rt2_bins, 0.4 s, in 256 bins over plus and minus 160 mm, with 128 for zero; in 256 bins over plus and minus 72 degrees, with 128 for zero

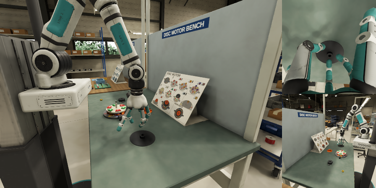R 419 -61 69, 0 0 -100, 83 -56 0, 44, tips 0 -31 146, 111 -36 131, 18 24 147, -18 24 147, -112 -37 129. Base. Camera 334 -635 389, 17 94 -28, 98 -18 -1

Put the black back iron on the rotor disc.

0 139 101 109 128 128 113 183 128 128 128 128 128 128 128 128 128 128 128 128 128 128 128 128 128 128
